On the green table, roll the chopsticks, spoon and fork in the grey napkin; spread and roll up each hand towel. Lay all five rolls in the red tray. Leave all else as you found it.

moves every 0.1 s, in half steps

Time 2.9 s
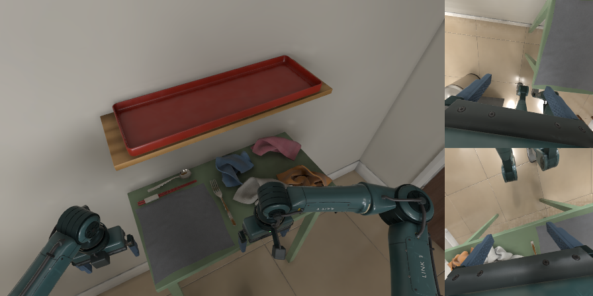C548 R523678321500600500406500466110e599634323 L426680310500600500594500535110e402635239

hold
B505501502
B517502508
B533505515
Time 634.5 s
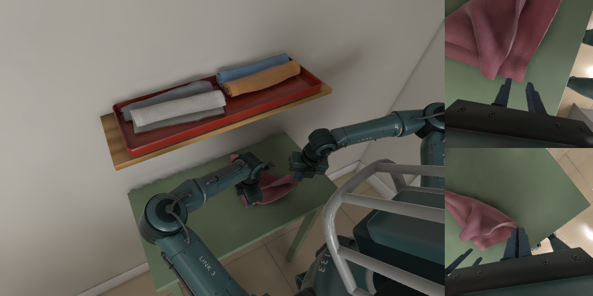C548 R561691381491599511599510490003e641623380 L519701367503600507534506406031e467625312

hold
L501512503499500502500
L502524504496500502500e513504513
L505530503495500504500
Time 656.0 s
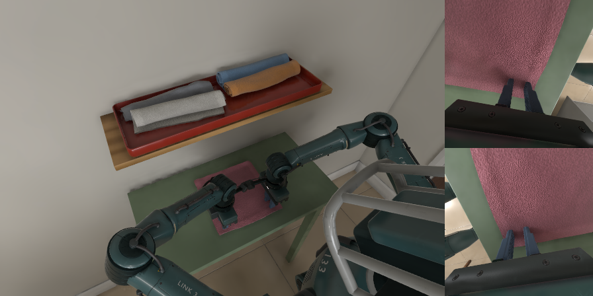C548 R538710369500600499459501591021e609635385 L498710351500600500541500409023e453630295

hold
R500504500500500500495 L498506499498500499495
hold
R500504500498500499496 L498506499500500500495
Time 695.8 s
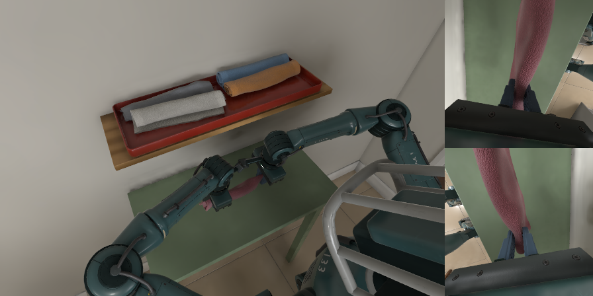C548 R528680373491598519457479588017e607619380 L491679353491598519543521412018e452618283

R498438453503500502497 L500440454505500503500
R498444457505500503500 L501442457503500502500
R498466472 L499464473502500501500
hold
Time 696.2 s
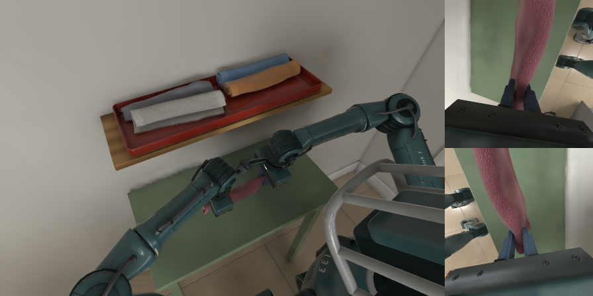C548 R528670366489597522458475587016e606612376 L491670346490597522543524413018e451615274

L499500502
hold
hold
R500496500 L500498500
R502488501e499488497 L499490502e504484498
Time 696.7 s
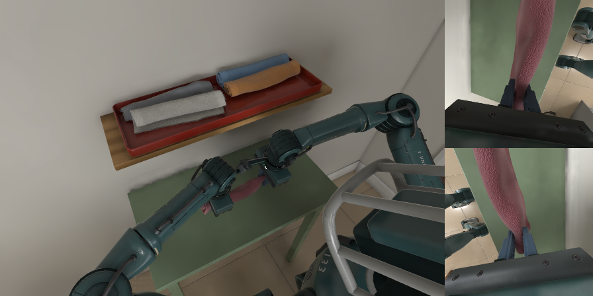C548 R528670366489597522458476587016e606612376 L491670346490597521543524413018e451615274

R500476500e499474497 L499476502e504470498
R500464500e498464499 L500464500e500464500
R500456500e498458499 L501456498e500460500
R500450500e500456500 L500450500e501456498
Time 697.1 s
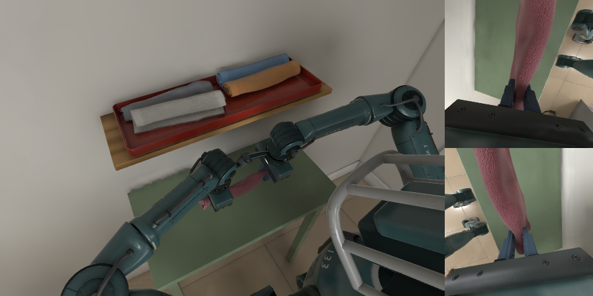C548 R528663366489597522458476587016e606605376 L490662346490597521543524413018e451607274

R500450500e500456500 L500450500e501456498
R500456500e498458499 L500456500e500458500
R500460500e498460499 L500460500e500460500
R500462500e498460499 L500462500e500462500
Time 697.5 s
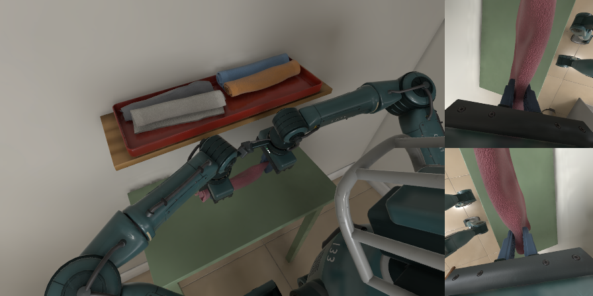C548 R528653366489597522458476587016e606596376 L490652346490597521543524413018e451598273

R500460500e500460500 L500462500502500501500e500460500
R502460501e500460500 L500460500e500458500
R502462501e499460502 L500460500e500460500
R500460500e498458499 L500458500e500460500
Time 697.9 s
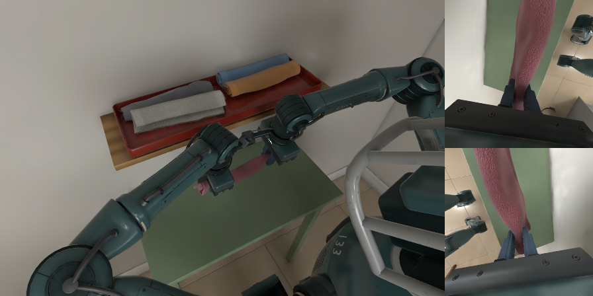C548 R528645366489597522458476587016e607587376 L490645346489597522542525413018e451589273

R499458502e498460499 L500460500e500460500
R500460500e497462501 L500462500e500460500
R500462500e499460502 L500462500e500460500
R500460500e498458499 L500460500e500458500
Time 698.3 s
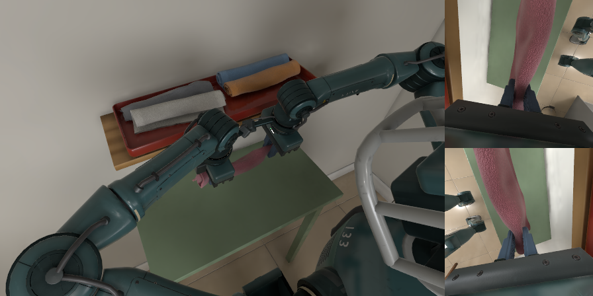C548 R528635366489597522458476587016e606578376 L490635346489597522542524413018e451581273

R500460500e498458499 L500460500e500458500
R500466500e497460501 L500464500e499460502
R500476500e498468503 L500476500e499468502
L500490500
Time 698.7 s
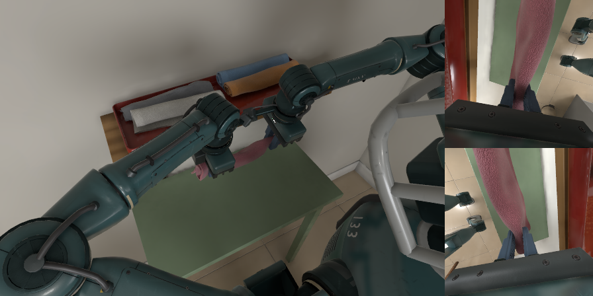C548 R528628366489597522458476587016e606570376 L491628346489597522542525413018e451572274

R500498500
hold
hold
hold
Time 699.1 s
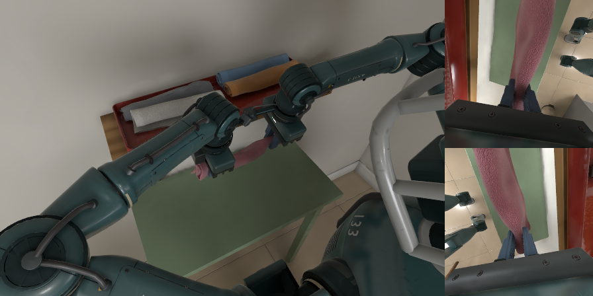C548 R528628366489597522458476587016e606570376 L491628346489597522543524413018e451572274

hold
R525474513 L524474514
R551450528 L550448529
R564442534 L566438535
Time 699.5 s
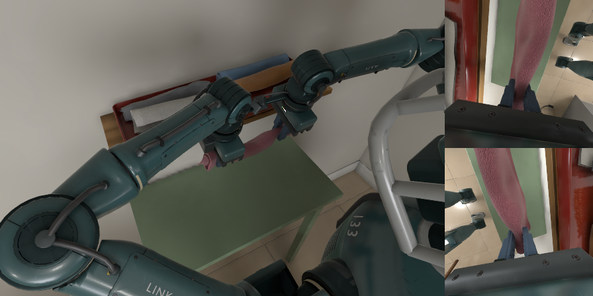C548 R535621370489597522458476587016e612568376 L497621350489597522542524413018e454568278

R564444534501500498500 L564440537e547454549
R567446541 L565444542e556454553
R574448548503500499500 L573448550e561460559
R578450553 L576450555502500501500e566468560
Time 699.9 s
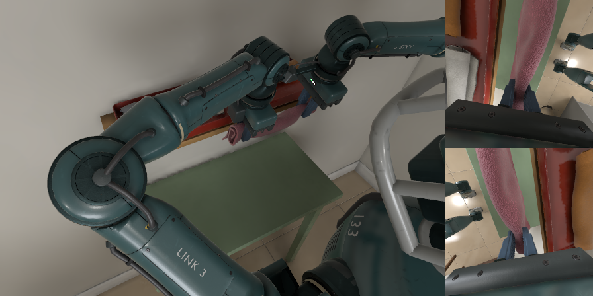C548 R550609379489597523457475587016e628567376 L512609359489597522542524413018e466559290

R573454552502500501500 L575452554504500501500e566472555
R557472548 L558472550503500499500e557484548
R542490545498500499500 L540492547500500500500
R533502547 L530504548498500499500
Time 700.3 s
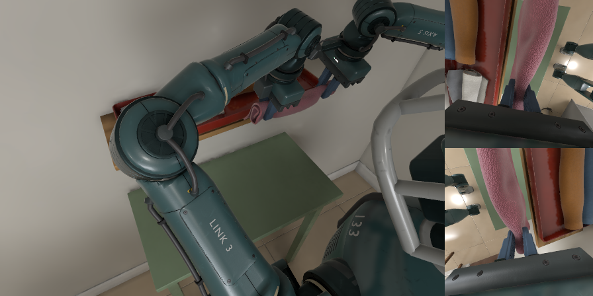C548 R561604388489597523457475587016e640570375 L524604368489597522543525413018e478555301

R530504545 L528502544
R519502525 L518502527
R507500507
R498498499501500498500
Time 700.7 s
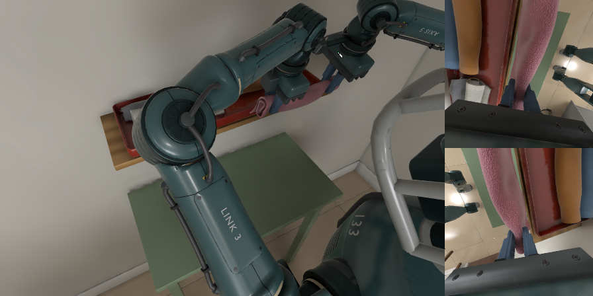C548 R565605394489597522457475587016e644572375 L528605374489597522543524413018e483557306

hold
hold
hold
R500500500
hold
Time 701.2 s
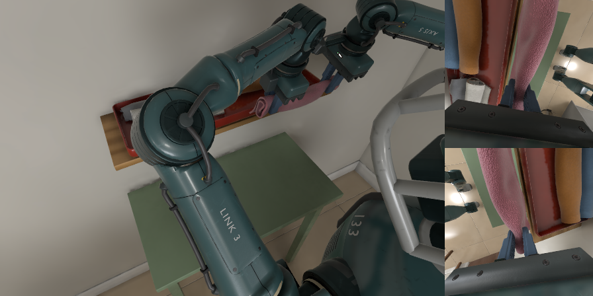C548 R565605394490597523457475587016e643572376 L527605374489597522543524413018e483557306

R497508512494500498500 L497506512497500498500
R488522538487500494500 L487524540487500494500
R479530556484500491500 L478532557481500492500e520536548
R475522558484500491500 L474524560483500493500e527532545
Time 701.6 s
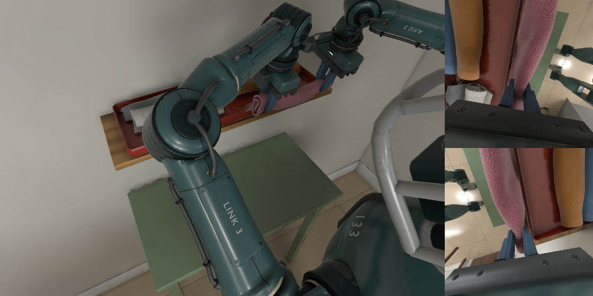C548 R563607399493598517457482588016e638574378 L526607380492598516543518412018e485561312

R477508552486500493500 L475510551487500494500
R477502547489500495500 L476504546489500495500
R478508543491500496500 L478508543491500496500
R485518533495500497500 L486518531
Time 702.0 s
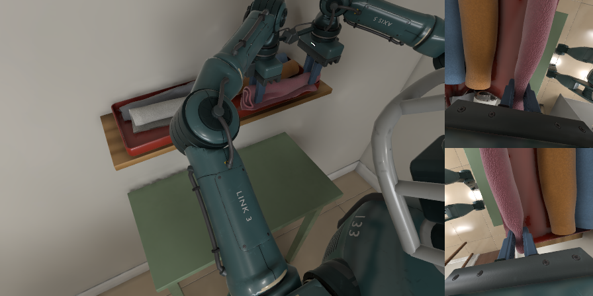C548 R557610411498600505456494590016e626575380 L520610392498600505544505410017e492568321

R491524520498500499500 L490524518498500499497
R494522513498500499500 L493526510
R493520514503500502500 L494520513503500502497
R491514520514500507500 L492512519514500507500
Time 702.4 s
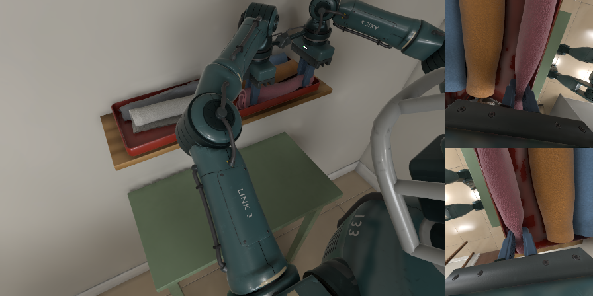C548 R555615415498600505456495590016e623577382 L518615395498600504544505410014e492572323

R489506524522500510500e521494497 L490504522524500511497e487484484
R487502525525500513500 L488502521525500513500e486480481
R488502521522500510500 L490502518520500509497
L496502509511500505500
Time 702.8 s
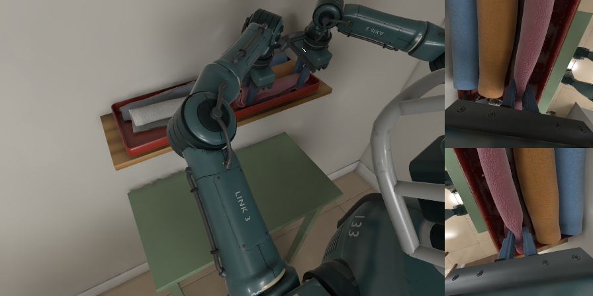C548 R553616420490597521457477587016e627577381 L517616399490597520543523412013e490569320

R499500504 L498502503
hold
hold
R499498502502500501500 L499500502502500501505
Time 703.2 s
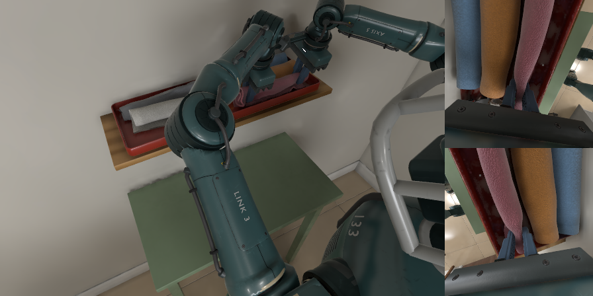C548 R553616421490597522457476587016e628577381 L516616400490597522543524413013e489568320

R499496502503500502511 L499496502503500502514
R499494502508500503500 L500494500505500503500
R500494500509500504518 L502492497508500503510
R503492495508500506500 L503492495509500504500
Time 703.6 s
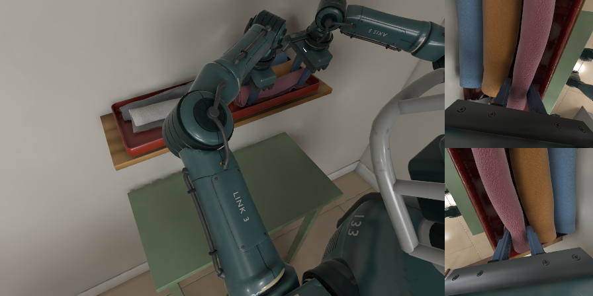C548 R553615421488596526458471586036e629576381 L516615400488596526542528414036e489567319

R505492493507500505508 L505492493508500503508
R502494494506500502500 L502494494505500503500
R501496496 L501494496503500502500
R501498498502500501500 L502496497502500501500
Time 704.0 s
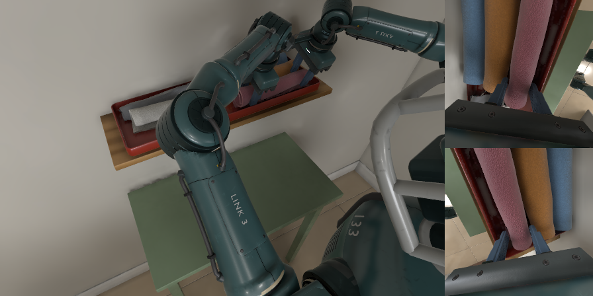C548 R553613420486594530458467585044e632576380 L517613398485594530541533415044e487565317

R502496497502500501506 L502496497502500501506
R502490497 L502490497
R502482494 L503482495
R502478494 L503480495
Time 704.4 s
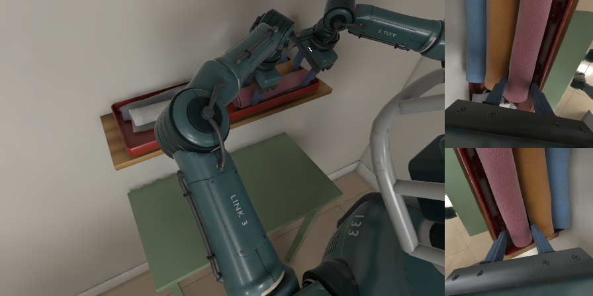C548 R554611419486594531458466584050e633575380 L517611398485594530541534416050e487564316

R505478493 L505478493
R507470490 L505468489
R509460484 L506460485
R508456481 L508456481e507476486
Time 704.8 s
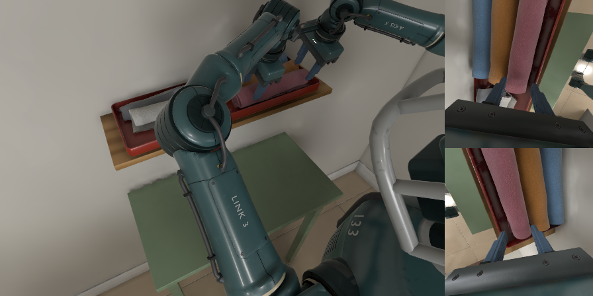C548 R555604417486594531458466584050e633573378 L518605395485594531541534416050e488561314

R507460483 L509458484e509476484
R505476489 L507476490
L502494497
R499500502
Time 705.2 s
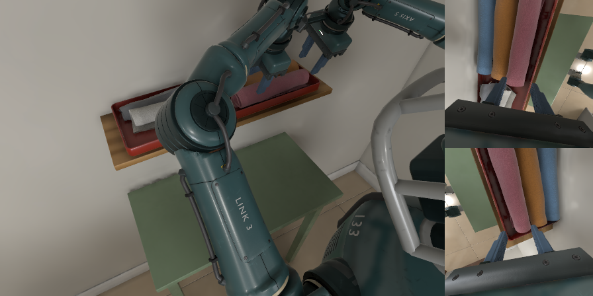C548 R556599414486594531458466584050e634570377 L520599393485594531541534416050e489558312

hold
L500500500
R506498492500500500510 L493498495501492496520
R513494477 L482498490501478491500
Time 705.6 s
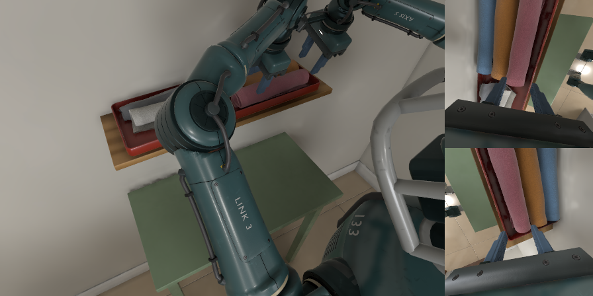C548 R556599414486594531458466584050e634570377 L519599393485594530542534416050e489558312

R520490468 L473498486501466488500
R519490465 L472496484499462487500
R521490466 L472496484499464487500
R521490466 L470498484500464486500e484494481
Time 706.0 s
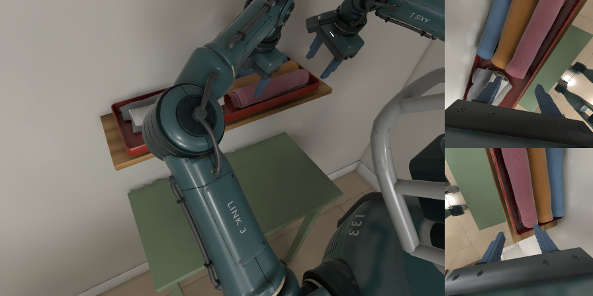C548 R560597407485594531458466584060e639569375 L514598390486595527564529429070e485558309

R520492468 L470500484499462487520
R518496471 L469502486500462490500
R517498475 L469506489500464490500
R516500477500500500500e521496490 L467508487500464490500
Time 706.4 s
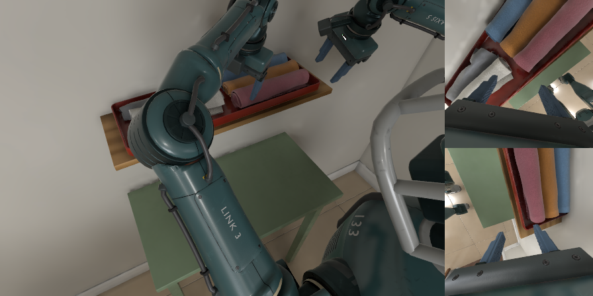C548 R565595400486594531458466584060e644569374 L507599387488597523585522452090e482558306

R516498477 L467508487498462492500
R517498478 L469506486498462492500
R517498478 L467506487500462490500
R516500477 L467508487500464490500e487498487
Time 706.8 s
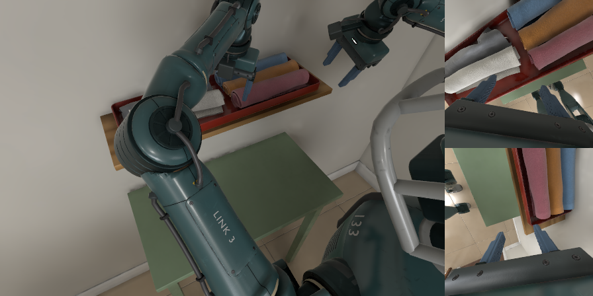C548 R568595395485594531459465584060e648569372 L500600384489598519596515478090e478558304

R516498477 L467508487498464492500
R517498478 L470506487498462492500
R519498476 L467504487498462492500
R516500477 L467506487500462490500
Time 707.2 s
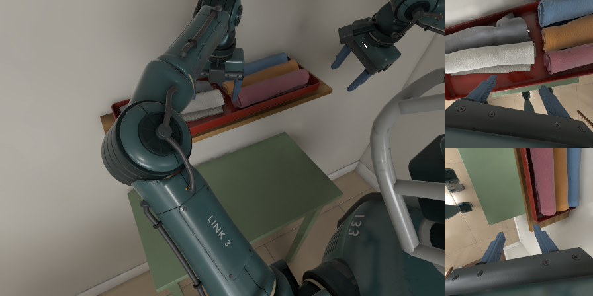C548 R572595390485594531459466584060e651569371 L493601381491598515599508506090e475558301

R516498477 L467508487500462490500
R516498477 L467508487498464492500e487500487
R512500482 L475504490499472494500e493498488
L489500495499486497500e497498493
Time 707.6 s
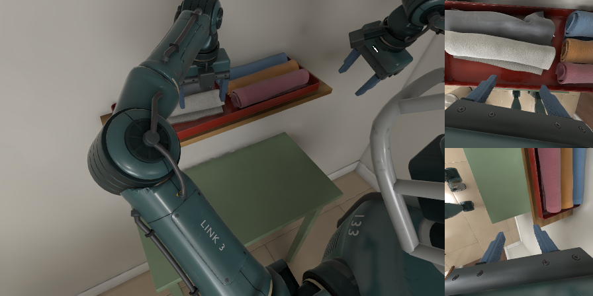C548 R575595385485594531458466584060e654570369 L486603379494599513595502531090e473559299

hold
L500500500
R500500500
L497514501498500499490
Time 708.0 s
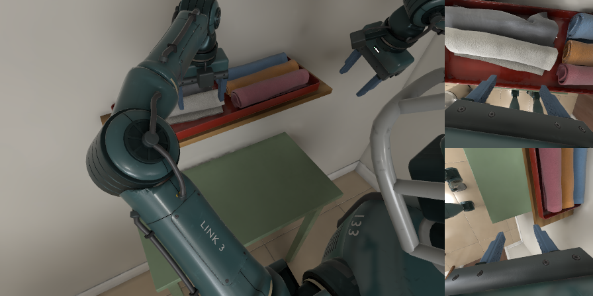C548 R575595385486594531458466584060e654570369 L486603378494599512594502533089e473559299

L496534502493500495500
L492550504487500494500
L492556504487500494500
L495548504491500496500
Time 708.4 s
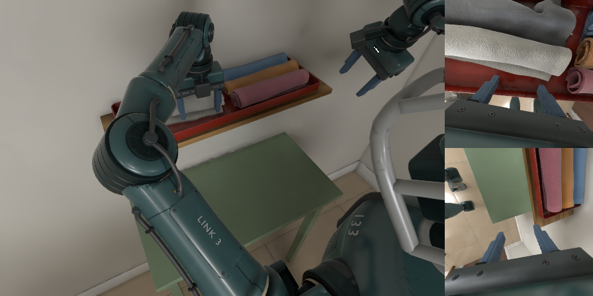C548 R575595385486594531458466584060e654570369 L484612379498600505594501533080e471563303

L497530501494500498500
L500518500497500498500e503504507
L500516500497500498500
L499516502
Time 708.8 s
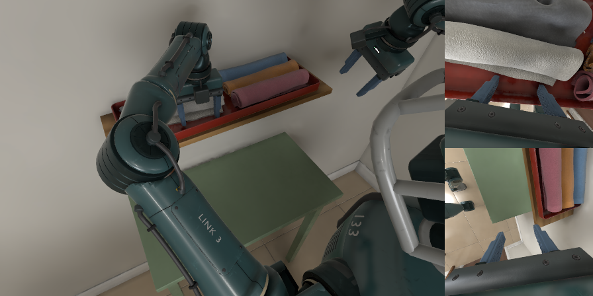C548 R575595385486594531458466584060e654570369 L484618379499600501594500533080e471566304

L499518502497500498500
L498514499
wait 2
L500504500
L499500502
